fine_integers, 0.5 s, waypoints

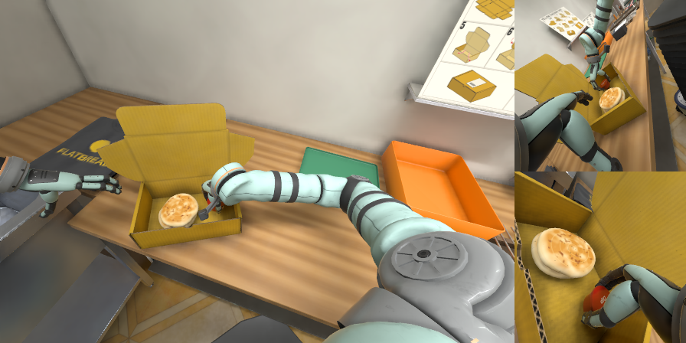R 480 -148 863, 0 0 -100, 100 9 0, 41, tips 12 12 105, 18 64 105, 3 67 106. L 542 119 967, -1 -8 -100, 8 99 -8, 81, tips 13 31 89, 18 -110 90, 4 -110 91. Base. Head -32 40. Camera 130 -45 1373, 57 -41 -72, -52 -85 7
48027,-14844,86346,21220,23145,-10,4122,1250,1162,10484,1797,6394,10539,302,6694,10597,54190,11858,96735,-1248,-31327,1319,8060,1267,3106,8871,1828,-10983,8951,352,-11033,9092,0,0,0,-5575,6975

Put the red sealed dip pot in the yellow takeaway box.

47979,-14953,84334,21236,23136,48,3766,1264,1380,10442,1793,6396,10537,322,6398,10521,54201,11880,96719,-1287,-31350,1285,8060,1260,3125,8855,1821,-10986,8945,355,-11036,9084,15,-9,3,-5568,6978
